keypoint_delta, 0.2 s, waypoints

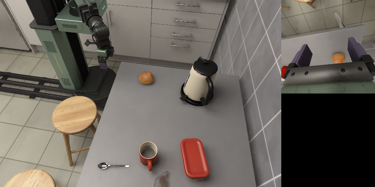R -196 746 826, 0 100 0, 19 0 98, 94. Camera 896, -1 78 62, 100 1 0

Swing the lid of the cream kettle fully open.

R504500499510499539495499461
